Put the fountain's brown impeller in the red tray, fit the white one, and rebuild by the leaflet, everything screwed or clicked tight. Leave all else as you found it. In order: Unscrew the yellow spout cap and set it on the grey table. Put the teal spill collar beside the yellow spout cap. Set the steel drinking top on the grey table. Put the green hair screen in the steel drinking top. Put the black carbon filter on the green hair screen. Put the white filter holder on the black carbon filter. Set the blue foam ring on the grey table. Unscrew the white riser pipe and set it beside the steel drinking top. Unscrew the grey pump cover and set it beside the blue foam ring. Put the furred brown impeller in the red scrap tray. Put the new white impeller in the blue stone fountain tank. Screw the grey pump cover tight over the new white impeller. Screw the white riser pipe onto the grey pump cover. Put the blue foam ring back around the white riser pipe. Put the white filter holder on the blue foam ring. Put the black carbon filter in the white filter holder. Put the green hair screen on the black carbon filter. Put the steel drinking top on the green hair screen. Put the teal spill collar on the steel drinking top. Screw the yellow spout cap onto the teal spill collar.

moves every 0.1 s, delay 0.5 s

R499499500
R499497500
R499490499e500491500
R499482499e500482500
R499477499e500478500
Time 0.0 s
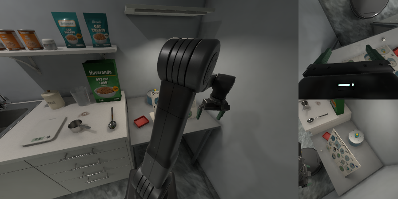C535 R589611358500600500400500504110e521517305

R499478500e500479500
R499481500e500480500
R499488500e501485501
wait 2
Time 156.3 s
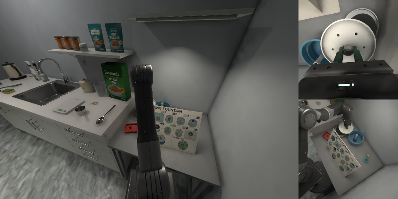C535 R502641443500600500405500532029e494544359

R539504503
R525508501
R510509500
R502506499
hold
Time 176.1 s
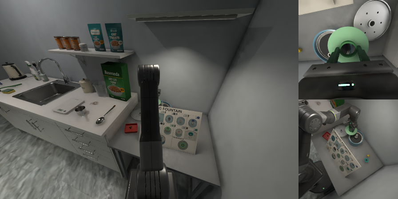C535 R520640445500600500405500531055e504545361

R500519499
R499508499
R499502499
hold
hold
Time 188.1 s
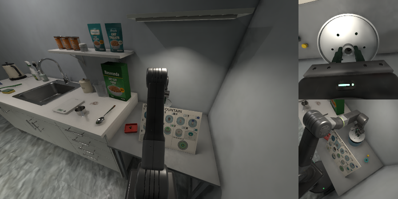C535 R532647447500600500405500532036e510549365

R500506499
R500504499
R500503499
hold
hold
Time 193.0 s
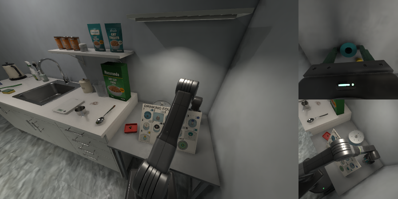C535 R599679417500600500405500531072e549563363

R499499499500500500490
R499499499500500500490
hold
hold
hold
hold
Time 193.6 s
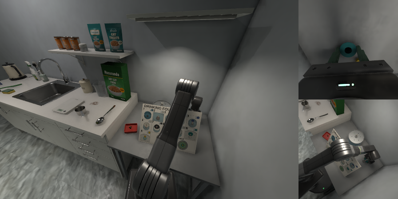C535 R599679417500600500405500531051e549564364

R498489500
R495477501
R485470505
R475468510
R465468515
R459469517
R457469517
R457470517
R457471518
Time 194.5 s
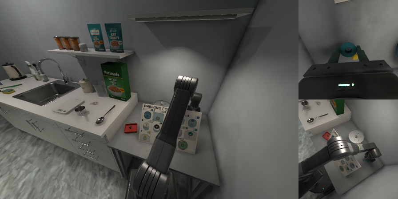C535 R593668420500600500405500531051e543557361

R457472518
R455475519
R453479519
R452483520
R452485520
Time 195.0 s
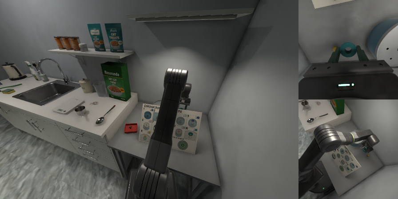C535 R570651430500600500405500531051e529548360

R455490519
R460495517
R473503511
R487509505
R496508500
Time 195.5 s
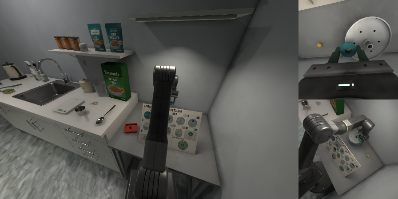C535 R544640441500600500405500532051e515546361

hold
hold
hold
R500502500
R500505500
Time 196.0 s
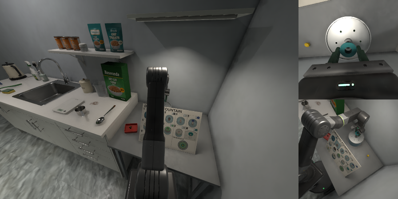C535 R532642446500600500405500532051e509548364

R500505500
R500503499
R500503499
R500503499
hold
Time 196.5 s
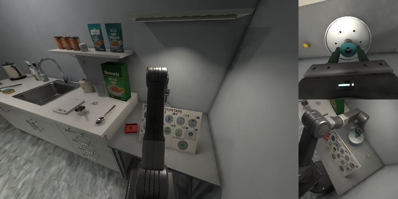C535 R532643447500600500405500531051e509549364

hold
hold
R500506499
R500512499
R500512499
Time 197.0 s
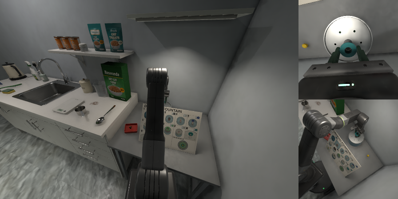C535 R532645447500600500405500531051e510549365

R500507499501500500517
hold
R500500499
hold
hold
hold
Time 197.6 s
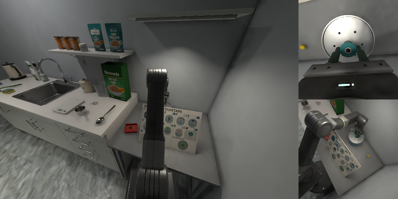C535 R532650447500600500405500531051e510551366

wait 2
R500490499
R501481498500500500478
R511479496
R522484494
R535493491
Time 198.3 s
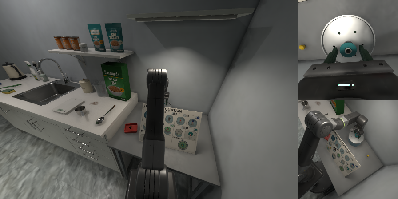C535 R532650447500600500405500531068e510551366

R545502489
R548508488
R547510488
R546513488
R546516488
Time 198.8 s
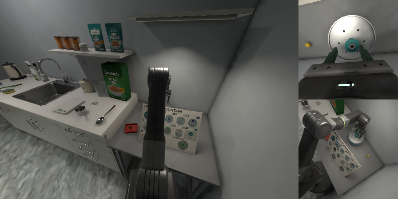C535 R542643444500600500405500531046e514548363

R543520489
R541525490
R539527490
R538528490
R535527491
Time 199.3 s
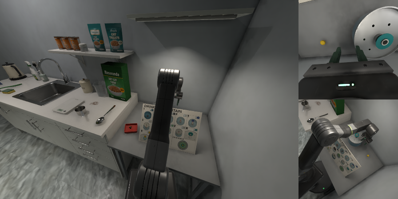C535 R568649438499600500405499531046e528552364

R530526492
R518520494
R508513497
R501506499
hold
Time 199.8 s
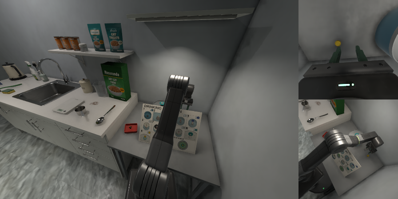C535 R588663434499600500405499531046e541563367

R499499499
hold
R499500499
R499505499
R499510499
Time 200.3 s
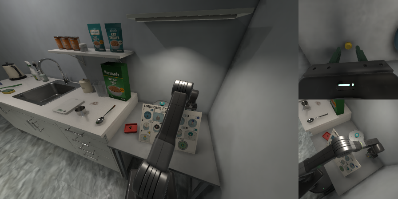C535 R595672432500600500405499531046e545567368

R499513499
R499513499
R499510499
R499505499
R499502500
hold
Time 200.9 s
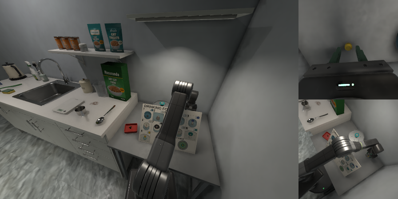C535 R595676432500600500405500531046e546570369

hold
R499498499500500499460
R500499499500500499460
R499499499500500500460
hold
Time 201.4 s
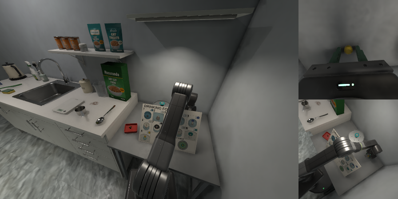C535 R595679432500600500405500531046e546571370

hold
R499499499500500500470
hold
hold
hold
